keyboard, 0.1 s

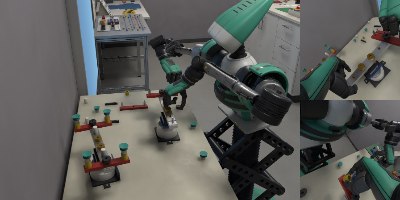R 101 603 1373, 0 100 0, 58 0 -81, 7, tips 15 31 124, 16 60 125, 7 45 62, -10 42 56, -22 42 51. L 84 606 1165, 0 100 1, 99 0 -11, 27, tips 16 -18 124, 15 -76 125, 6 -44 74, -10 -41 66, -22 -39 59. Base. Camera 786, -1 44 90, 100 3 0

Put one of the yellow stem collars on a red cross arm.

R> f2 x7
